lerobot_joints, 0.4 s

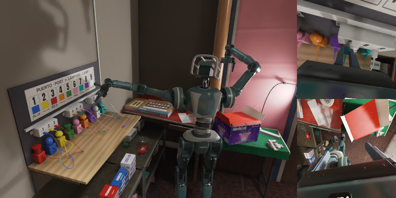R joints 2 143 34 89 -31 112 -152, 303 -286 415, 0 0 -100, 0 -100 0, 110. L joints 105 63 60 48 -60 -79 -41, 124 903 198, 21 56 -80, 94 -34 0, 16. Torso joints 494. Base. Camera -1533 513 827, 94 -3 -35, -4 -100 0
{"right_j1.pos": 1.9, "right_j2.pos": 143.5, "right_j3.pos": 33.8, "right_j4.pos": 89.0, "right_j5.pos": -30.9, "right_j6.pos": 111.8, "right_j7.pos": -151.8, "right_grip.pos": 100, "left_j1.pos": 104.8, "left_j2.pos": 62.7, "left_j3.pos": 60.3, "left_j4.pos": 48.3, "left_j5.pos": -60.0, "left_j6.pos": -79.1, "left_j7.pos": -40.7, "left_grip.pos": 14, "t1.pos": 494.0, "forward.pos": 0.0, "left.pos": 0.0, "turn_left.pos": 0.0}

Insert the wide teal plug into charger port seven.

{"right_j1.pos": 1.7, "right_j2.pos": 143.9, "right_j3.pos": 34.0, "right_j4.pos": 88.9, "right_j5.pos": -30.6, "right_j6.pos": 111.7, "right_j7.pos": -151.6, "right_grip.pos": 100, "left_j1.pos": 106.7, "left_j2.pos": 66.0, "left_j3.pos": 57.8, "left_j4.pos": 40.6, "left_j5.pos": -59.6, "left_j6.pos": -76.8, "left_j7.pos": -36.8, "left_grip.pos": 0, "t1.pos": 494.0, "forward.pos": 0.0, "left.pos": 0.0, "turn_left.pos": 0.0}
